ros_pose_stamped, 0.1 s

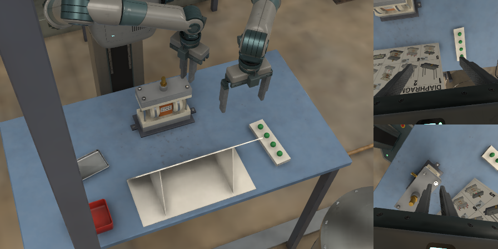R 485 100 1127, 0 -1 -100, 87 50 -1, 22. L 700 197 1191, 0 0 -100, 0 100 0, 128. Base. Camera 1532 -394 2420, -53 26 -81, 39 92 3
right_pose: {position: {x: 0.4849, y: 0.1002, z: 1.1274}, orientation: {x: 0.499, y: 0.867, z: -0.004, w: 0.001}}
right_gripper: {position: 0.0220}
left_pose: {position: {x: 0.7001, y: 0.1974, z: 1.1909}, orientation: {x: 0.001, y: -1.000, z: 0.001, w: 0.001}}
left_gripper: {position: 0.1280}
base: {forward: 0.0000, left: 0.0000, turn_left: 0.000}

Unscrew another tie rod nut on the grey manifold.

right_pose: {position: {x: 0.4837, y: 0.1047, z: 1.0879}, orientation: {x: 0.515, y: 0.857, z: -0.001, w: -0.001}}
left_pose: {position: {x: 0.7001, y: 0.1966, z: 1.1910}, orientation: {x: 0.001, y: -1.000, z: 0.000, w: 0.001}}
base: {forward: 0.0000, left: -0.0002, turn_left: 0.000}
